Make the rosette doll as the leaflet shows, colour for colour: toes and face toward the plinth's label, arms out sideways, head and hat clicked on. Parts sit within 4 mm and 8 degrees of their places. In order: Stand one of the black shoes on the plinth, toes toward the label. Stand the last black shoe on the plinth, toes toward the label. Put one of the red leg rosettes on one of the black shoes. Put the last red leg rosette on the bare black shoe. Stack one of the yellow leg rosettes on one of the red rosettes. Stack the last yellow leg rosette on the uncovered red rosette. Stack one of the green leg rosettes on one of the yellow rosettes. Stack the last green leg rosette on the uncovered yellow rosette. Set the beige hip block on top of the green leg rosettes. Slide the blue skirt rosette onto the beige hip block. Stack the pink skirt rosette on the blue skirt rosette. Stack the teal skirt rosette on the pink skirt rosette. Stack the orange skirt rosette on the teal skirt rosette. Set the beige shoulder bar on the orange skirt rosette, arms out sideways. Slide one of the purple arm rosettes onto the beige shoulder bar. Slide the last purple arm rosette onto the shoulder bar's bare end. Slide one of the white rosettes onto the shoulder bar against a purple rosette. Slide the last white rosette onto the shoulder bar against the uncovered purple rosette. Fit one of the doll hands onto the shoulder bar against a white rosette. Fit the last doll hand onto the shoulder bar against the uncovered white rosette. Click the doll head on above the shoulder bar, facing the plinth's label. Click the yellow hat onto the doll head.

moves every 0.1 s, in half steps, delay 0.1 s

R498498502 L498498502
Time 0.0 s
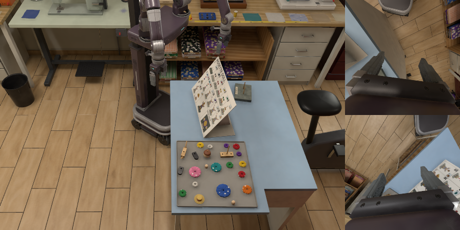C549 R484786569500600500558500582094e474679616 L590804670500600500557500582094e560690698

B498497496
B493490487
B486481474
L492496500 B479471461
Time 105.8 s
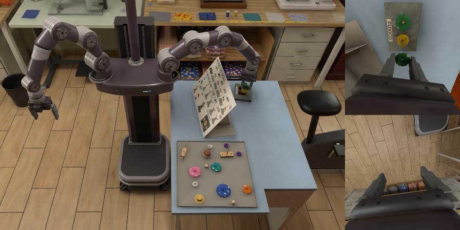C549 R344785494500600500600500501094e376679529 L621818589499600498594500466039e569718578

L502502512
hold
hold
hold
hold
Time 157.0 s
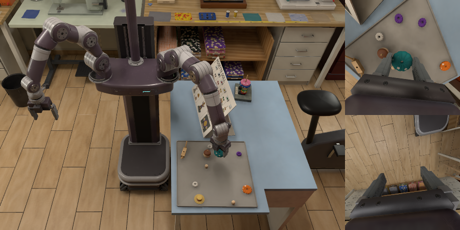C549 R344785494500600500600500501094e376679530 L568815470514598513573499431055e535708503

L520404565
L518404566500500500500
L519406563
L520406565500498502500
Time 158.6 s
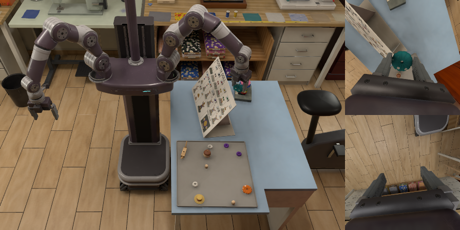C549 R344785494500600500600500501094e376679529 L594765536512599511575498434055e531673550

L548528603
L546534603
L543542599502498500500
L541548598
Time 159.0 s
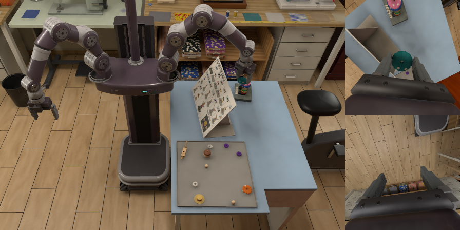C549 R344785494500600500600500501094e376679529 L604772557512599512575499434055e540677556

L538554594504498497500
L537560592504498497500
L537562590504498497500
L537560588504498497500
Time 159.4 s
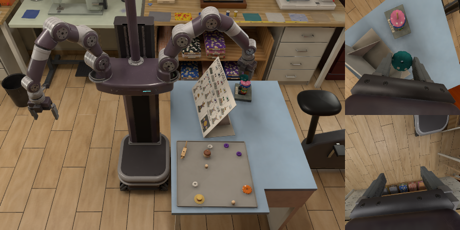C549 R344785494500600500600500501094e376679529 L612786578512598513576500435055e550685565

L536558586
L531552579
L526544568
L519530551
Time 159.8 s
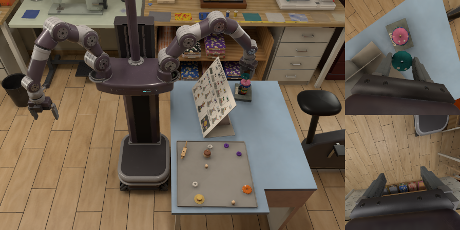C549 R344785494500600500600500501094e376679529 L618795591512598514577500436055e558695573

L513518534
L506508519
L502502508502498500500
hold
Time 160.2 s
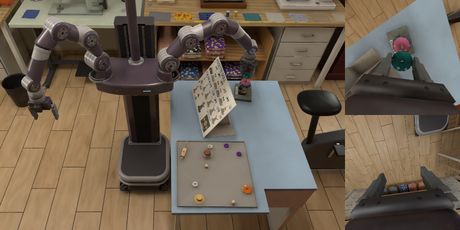C549 R344785494500600500600500501094e376679529 L620798596513598514577500436055e560698576

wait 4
L498498498
hold
hold
hold
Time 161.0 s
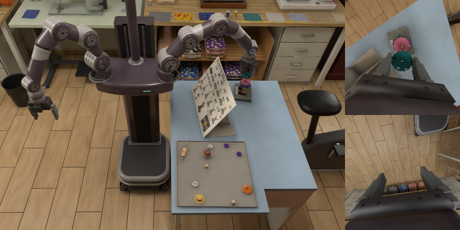C549 R344785494500600500600500501094e376679529 L620798596512598515577500436055e560698575

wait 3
L504502509
L510504518
L516506527502500498500
L519506531
L513506526
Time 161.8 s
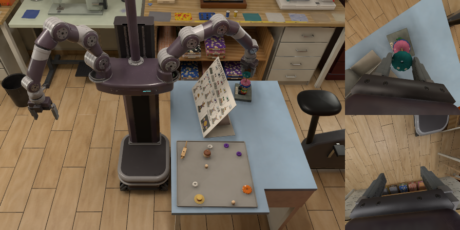C549 R344785494500600500600500501094e376679529 L623799600513598515577500436055e562702578

L507504515
L503506505
L500508502
L498512500
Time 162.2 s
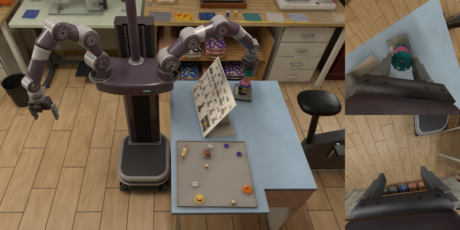C549 R344785494500600500600500501094e376679529 L625800603513598515577500436055e563704579

L498516500
L498526500
L500536500
L500546498
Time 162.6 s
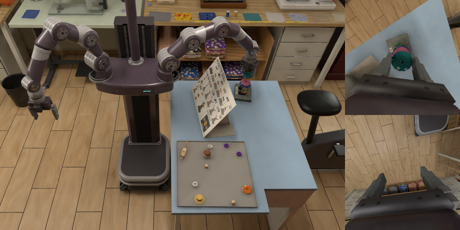C549 R344785494500600500600500501094e376679529 L624805603513598515577500436055e565707580

L498550498
L498540500
L498528500
L498514498
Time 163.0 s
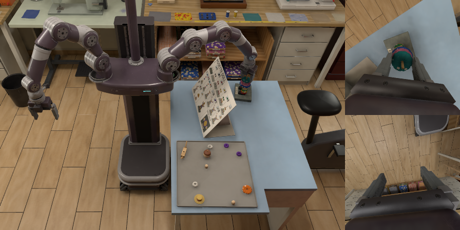C549 R344785494500600500600500501094e376679529 L625815603513598516577500436055e567713581

hold
hold
hold
L498500500500500500515
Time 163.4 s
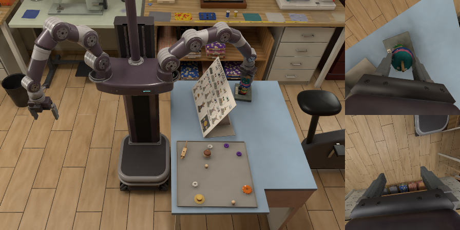C549 R344785494500600500600500501094e376679529 L624816603513598516577500436055e567713581

L498500500500500500511
hold
hold
L500490500
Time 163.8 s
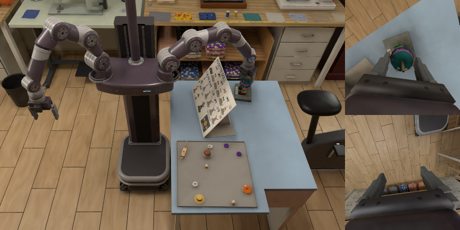C549 R344785494500600500600500501094e376679529 L624816603513598516577500436066e567713581

L500476500
L498458490500504500500
L495440475500508502500
L493444446502516502500
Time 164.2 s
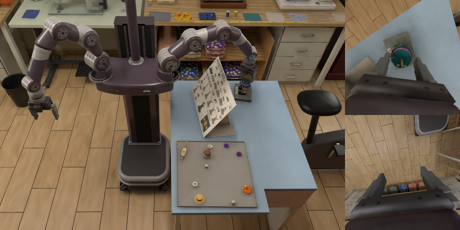C549 R344785494500600500600500501094e376679529 L624808601514598515575500434066e565708579

L491468414503528504500
L486494391503536505500
L486506382501538506500
L488512380501538506503
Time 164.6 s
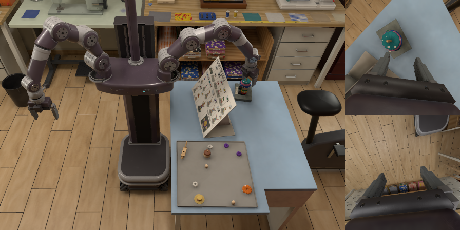C549 R344785494500600500600500501094e376679529 L622805581514598515559503419066e563702568

L488514382501538506500
L488514382503536505500
L486512382501536504500
L486512382501536504500
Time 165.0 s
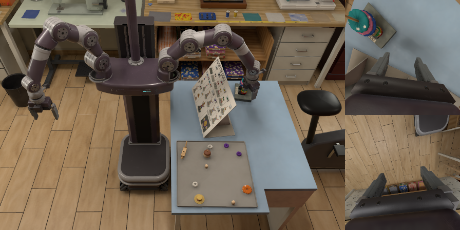C549 R344785494500600500600500501094e376679529 L620808557514598513536507407069e563702554

L486510384501534504500
L486508384501534504500
L486506382501534504500
L488504382503532504500
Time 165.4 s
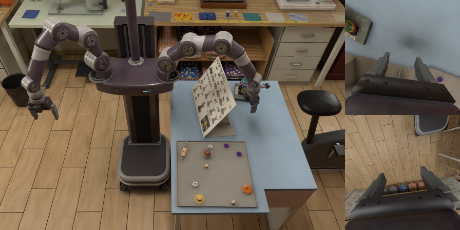C549 R344785494500600500600500501094e376679529 L618810533514598511512510401069e562705541

L488502382503532504500
L486502384500530502503
L486502384498530500500
L486506384496530499500
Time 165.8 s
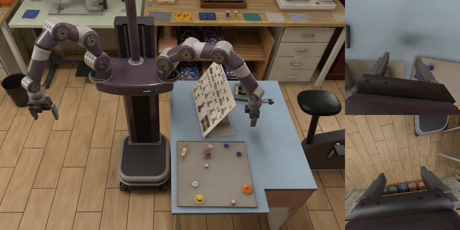C549 R344785494500600500600500501094e376679529 L615811506515598509488511401072e560709528

L486510382493530497500
L484514381491528494500
L482518383488528490500
L482524383485528487500
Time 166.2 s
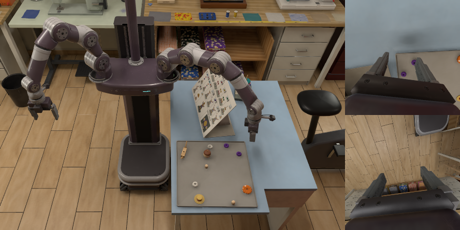C549 R344785494500600500600500501094e376679529 L612814484520598502471508405072e557716517

L481526386484526483500
L479530386482524481500
L479532386479524480500
L479536386477524476500
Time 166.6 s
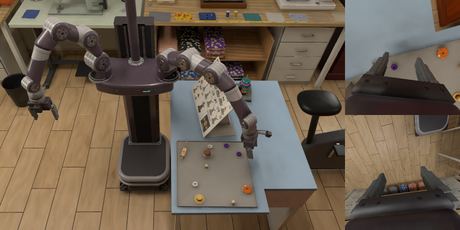C549 R344785494500600500600500501094e376679530 L608820460531594487455502411072e552724507

L477536388476522474500
L476536393476522474503
L476536393478520474500
L478532402481516477500
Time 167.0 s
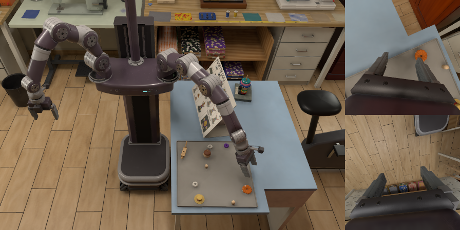C549 R344785494500600500600500501094e376679530 L604828438544584468442499419075e546737500

L483526418486512482500
L489520439489508488500
L494512460494506493500
L498506480497502496500
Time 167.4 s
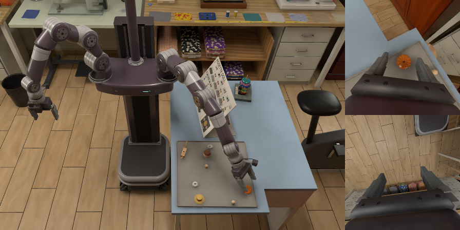C549 R344785494500600500600500501094e376679530 L601833424548578460437500423075e541750496

L498500492
hold
hold
hold
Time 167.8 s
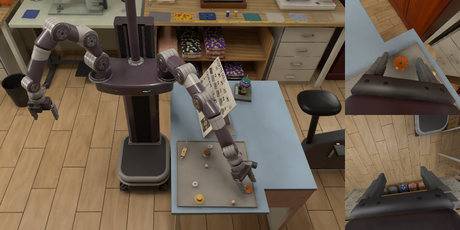C549 R344785494500600500600500501094e376679530 L601833423549577460437500422075e541752496

hold
hold
L501498504
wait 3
L498506502500500500491
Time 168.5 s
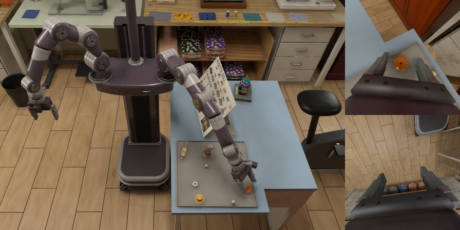C549 R344785494500600500600500501094e376679530 L602833423549577460437500422075e541752496

L498516502500500500487
L500526502
L500526502
L500520502498498498500
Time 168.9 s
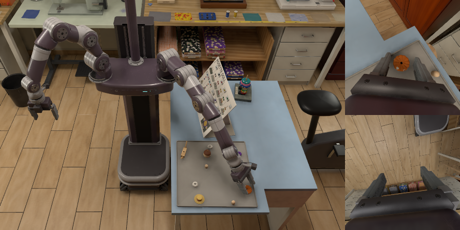C549 R344785494500600500600500501094e376679530 L602839423549578460437500422062e541758496

L500512502
L498506502
L498500502500500500500
hold
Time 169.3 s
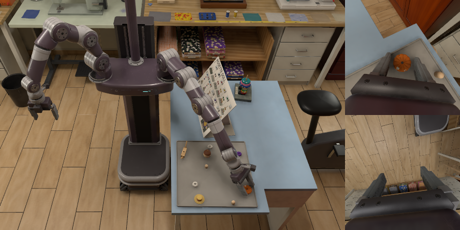C549 R344785494500600500600500501094e376679530 L602840423550577460438500422062e541760497

hold
hold
L498498502500500500480
hold
hold
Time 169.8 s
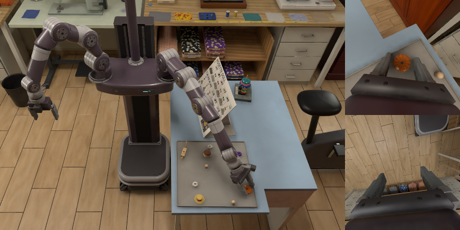C549 R344785494500600500600500501094e376679530 L602840423550577460438500422048e541760496

hold
L499490504
L499478504
L505460515501498504490
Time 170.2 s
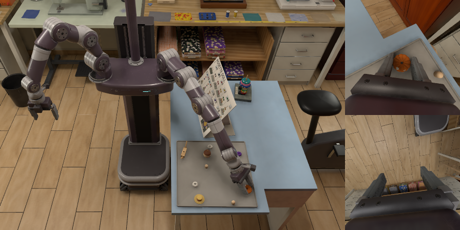C549 R344785494500600500600500501094e376679530 L602839423550577460438500422048e541758496

L512444538506492507500
L520434565509484513500
L526436589514478518500
L532444604516474519500
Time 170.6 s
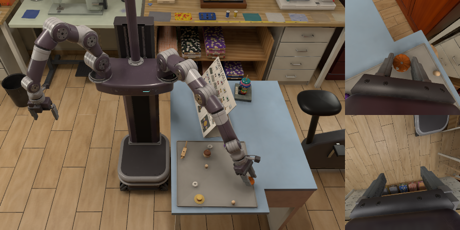C549 R344785494500600500600500501094e376679530 L606827434547582468445499416048e545739499

L533452610516472519500
L533454610516470517500
L531454612516470517500
L530456614517468515500
